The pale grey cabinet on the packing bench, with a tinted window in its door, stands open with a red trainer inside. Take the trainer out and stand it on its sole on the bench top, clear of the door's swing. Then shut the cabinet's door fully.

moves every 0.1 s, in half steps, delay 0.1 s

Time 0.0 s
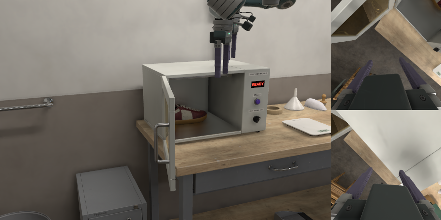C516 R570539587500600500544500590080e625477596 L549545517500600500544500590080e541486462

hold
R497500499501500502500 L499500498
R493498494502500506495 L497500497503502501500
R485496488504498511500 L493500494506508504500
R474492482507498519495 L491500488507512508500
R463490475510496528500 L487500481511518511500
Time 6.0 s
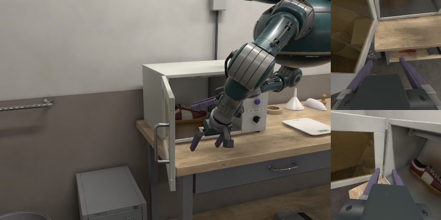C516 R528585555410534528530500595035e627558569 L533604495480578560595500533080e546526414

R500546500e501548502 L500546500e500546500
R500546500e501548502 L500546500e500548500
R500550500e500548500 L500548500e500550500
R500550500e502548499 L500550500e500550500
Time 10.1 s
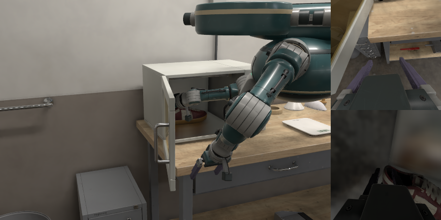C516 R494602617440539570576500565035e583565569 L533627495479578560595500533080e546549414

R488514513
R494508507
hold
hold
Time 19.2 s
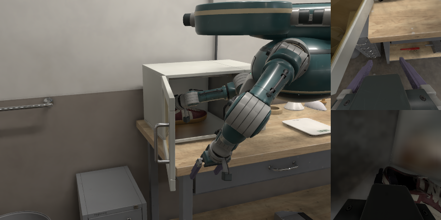C516 R493603617439539569575500567016e582564568 L533627495480578560595500533080e546549414

R540496440502492499500
R543498433501492497500
R544500428499490498500
R544502428500490500500e552530502
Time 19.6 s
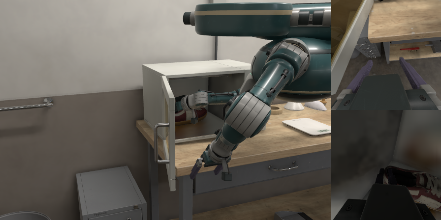C516 R501602605434539564570500572011e596574570 L533627496480578560595500533080e546549414

R541502427500490500500
R539502428502490499500
R539504426499488498500
R539504426499488498500
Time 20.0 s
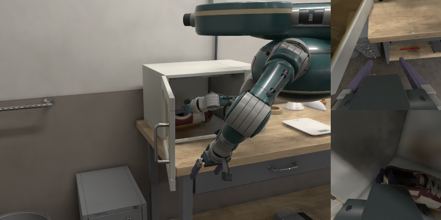C516 R507602593430539560566500576011e602578569 L533627496480578560595500533080e546549414

R540504425499490498500
R539504426499490498500
R536508429499490498500
R532510437499490498500
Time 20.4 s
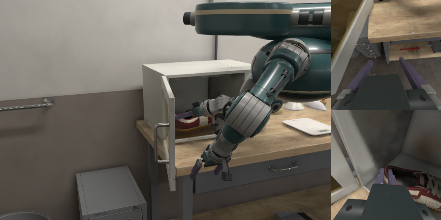C516 R514602580426539556560500580011e609581566 L533627495480578560595500533080e546549414

R527514452499492498500
R521514464499496498540
R510512481499498498540
R505510492499500498540
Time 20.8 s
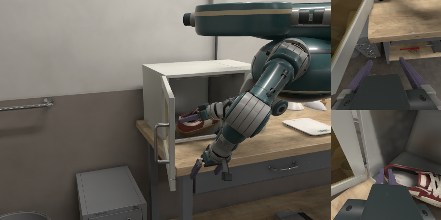C516 R518603571424538552557500582010e614583563 L533627496480578560595500533080e546549414

R503508497499500496540
R503508497499500496540
R499502498499500498532
hold
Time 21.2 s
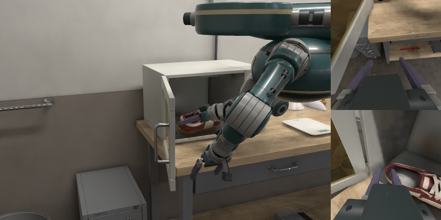C516 R518604571424539552557500582033e614584563 L533627495480578560595500533080e546549414

hold
hold
hold
hold
R500500500
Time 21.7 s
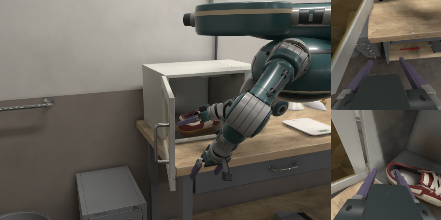C516 R518604571424539552557499582052e614583563 L533627495480578560595500533080e546549414

hold
R500500500497500499500e496496506
R500500500496502495500e491496505
R500500500492504490500
R500500500488506485500
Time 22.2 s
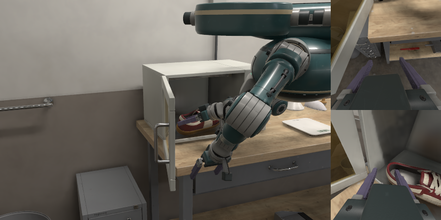C516 R518604571426543552557500582052e613583564 L533627495480578560595500533080e546549414

R502498499482508479500
R502498499478510474500
R502500499476512470500
R502502499476512470500
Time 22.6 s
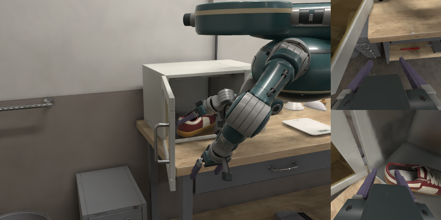C516 R519604571437560549562501578052e606582562 L533627495479578560595500533080e546549414

R503502501476512470500
R503504501476512470500
R502502499479510473500
R501502497483508478500
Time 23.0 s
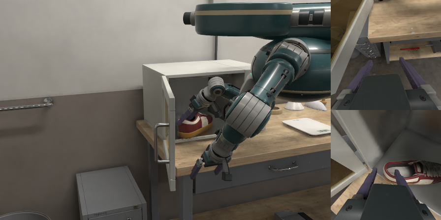C516 R519604571451575544567501574052e599579560 L533627495479578560595500533080e546549414

R501502497488506485500
R502502499493504492500
hold
R502500499497500499500
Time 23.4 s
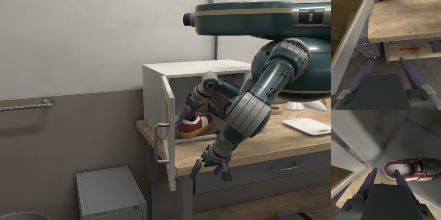C516 R519604571460582540570500571051e593577558 L533627496479578560595500533080e546549414

hold
hold
hold
R500502500500498500500
R499504503503492501500
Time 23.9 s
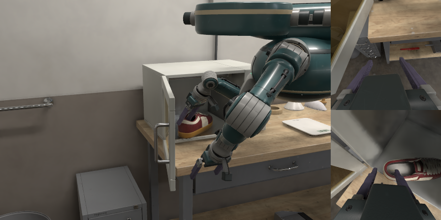C516 R519604571460583539570500572052e593577559 L533627495480578560595500533080e546549414

R498504505503484501500
R496506508503476503500
R494506507501472504500
R496508506501474504500
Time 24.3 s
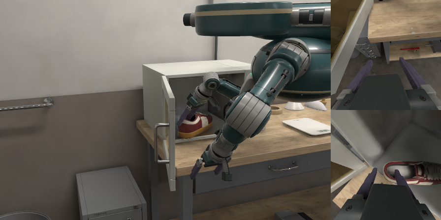C516 R519605572454582534559500580051e597578562 L533627495480578560595500533080e546549414

R496508506503480501500
R496508506503486501500
R495506504
hold
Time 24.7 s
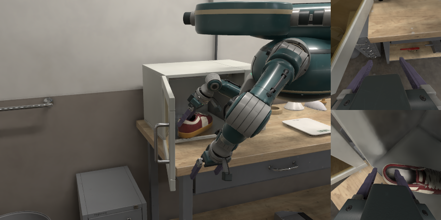C516 R518607573449581531551499586051e599578565 L533627495480578560595500533080e546549414

hold
R500500500500500500460
R500500500500500500460
R500500500500500500460
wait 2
R500500500500500500460
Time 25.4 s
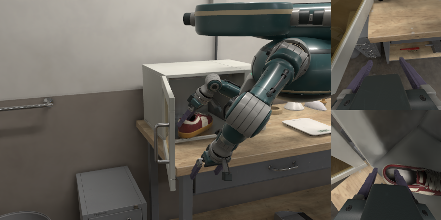C516 R518607573449581530551499586045e599578565 L533627495480578560595500533080e546549414

R500500500500500500464
hold
hold
hold
